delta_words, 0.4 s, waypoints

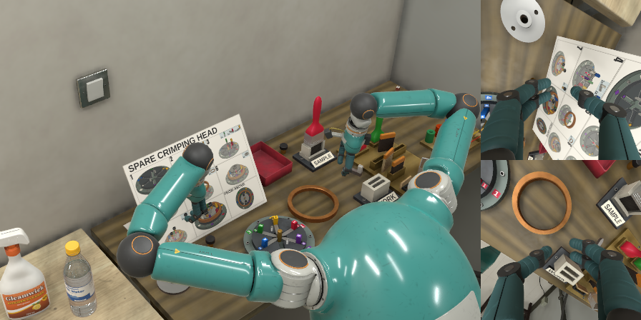R 325 1233 1519, -8 99 14, 8 -13 99, 27, tips 0 -22 146, 12 21 147, -12 22 147. L -127 1214 1305, -19 95 25, -78 -30 55, 29, tips 0 24 145, 12 -23 147, -12 -23 146. Base. Camera 2172, 1 63 78, 100 -2 0

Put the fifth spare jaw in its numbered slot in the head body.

R right 37 down 23 away 56 tipnear 4 cw 29 tipright 4 open 1t500499500i500500500m500500500 L right 0t500500500i500500500m500501500 B500500500
